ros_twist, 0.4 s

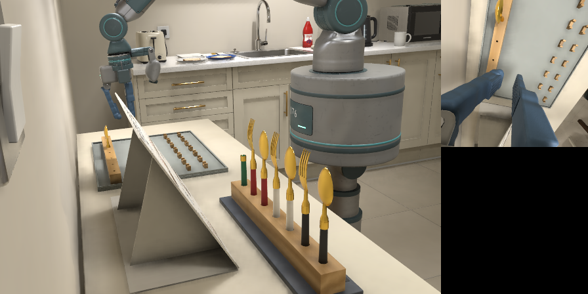R 668 -90 160, -6 1 -100, -100 -1 6, 22. Base. Camera 787 1184 444, -28 -91 -30, -95 31 -4

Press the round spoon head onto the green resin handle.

twist: {linear: {x: 0.092, y: -0.189, z: -0.041}, angular: {x: -0.01, y: -0.12, z: -0.02}}
gripper: {position: 0.022}
cmd_vel: {linear: {x: 0.000, y: 0.000}, angular: {z: 0.000}}
